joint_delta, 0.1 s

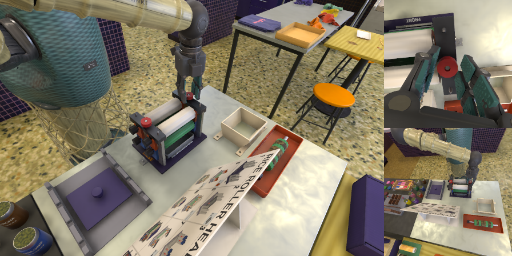R joints 127 22 62 108 -60 -70 107, 649 45 1035, 1 1 -100, 57 82 1, 38. Torso joints 582. Base. Camera 914 -418 1432, -32 60 -73, 86 51 5

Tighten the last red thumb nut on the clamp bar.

R467514540500470469249500
